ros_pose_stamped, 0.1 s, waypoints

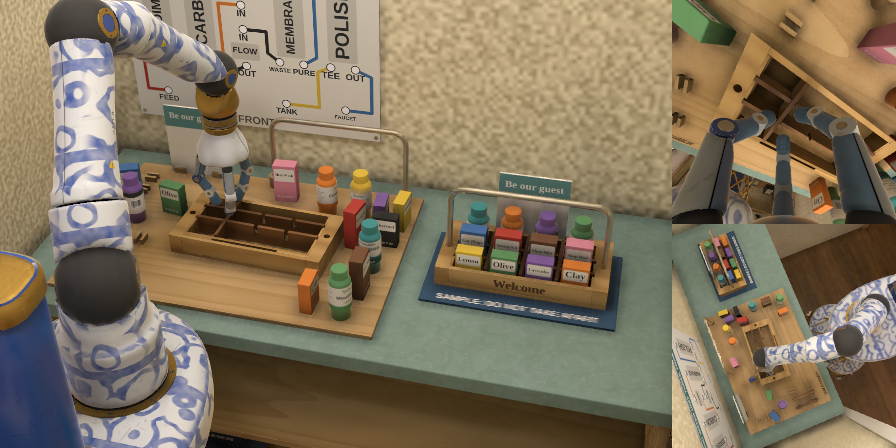R 534 19 87, 0 2 -100, 1 -100 -2, 29, tips 0 -20 147, 21 11 148, -21 11 148. Base. Camera -830 -599 1091, 78 24 -58, 27 -96 -3
pose: {position: {x: 0.5335, y: 0.0193, z: 0.0870}, orientation: {x: -1.000, y: -0.007, z: -0.001, w: 0.010}}
gripper: {position: 0.0287}
thumb: {thumb_x: 0.0000, thumb_y: -0.0198, thumb_z: 0.1471}
index: {index_x: 0.0209, index_y: 0.0106, index_z: 0.1481}
middle: {middle_x: -0.0212, middle_y: 0.0111, middle_z: 0.1479}
base: {forward: 0.0000, left: 0.0000, turn_left: 0.000}

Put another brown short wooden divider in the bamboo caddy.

pose: {position: {x: 0.5282, y: 0.0385, z: 0.0970}, orientation: {x: -0.989, y: -0.150, z: 0.000, w: 0.010}}
gripper: {position: 0.0236}
thumb: {thumb_x: 0.0000, thumb_y: -0.0196, thumb_z: 0.1471}
index: {index_x: 0.0175, index_y: 0.0104, index_z: 0.1471}
middle: {middle_x: -0.0176, middle_y: 0.0096, middle_z: 0.1469}
base: {forward: 0.0003, left: 0.0002, turn_left: 0.001}
